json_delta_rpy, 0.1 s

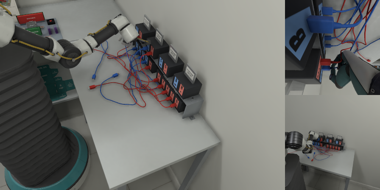R 686 -126 124, 79 61 -7, -25 21 -95, 0, tips 15 38 105, 19 53 109, 7 44 63, -10 43 56, -22 42 51. Base. Camera -85 -905 825, 51 43 -75, 69 -72 6

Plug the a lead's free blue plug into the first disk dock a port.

{"arm": {"grip": 0.04, "thumb": {"thumb_x": -0.2, "thumb_y": -5.2, "thumb_z": -0.1}, "index": {"index_x": -1.1, "index_y": 7.1, "index_z": 0.9}, "ring": {"ring_x": 0.0, "ring_y": -3.4, "ring_z": 3.4}, "little": {"little_x": -0.1, "little_y": -2.2, "little_z": 3.2}}}
